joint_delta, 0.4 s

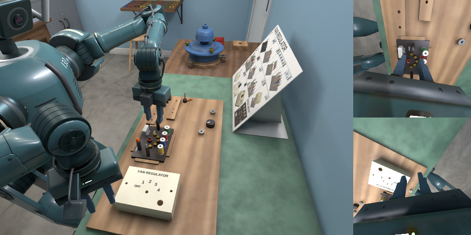R joints 131 62 -114 123 -67 90 -72, 353 -248 142, 0 1 -100, -77 -64 0, 30. L joints 109 32 -98 116 106 -84 -20, 370 80 96, -1 -2 -100, 98 -19 0, 32. Torso joints 243. Base. Camera 560 -424 548, -17 74 -65, 98 20 -3

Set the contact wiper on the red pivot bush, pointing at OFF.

L484650520498476437119500 B500500500
